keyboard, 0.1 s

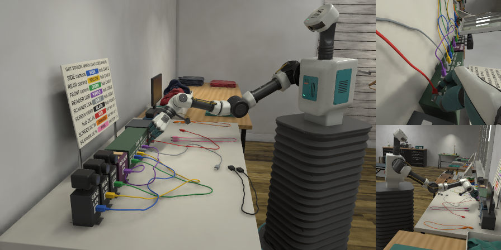R -168 472 1341, -65 76 2, -2 0 -100, 0, tips 16 41 123, 15 61 126, 7 45 62, -10 43 56, -22 42 51. Base. Camera 1325, 1 28 96, 100 -2 0

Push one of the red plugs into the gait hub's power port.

> a1 thumb -1 -11 4 index -2 13 4
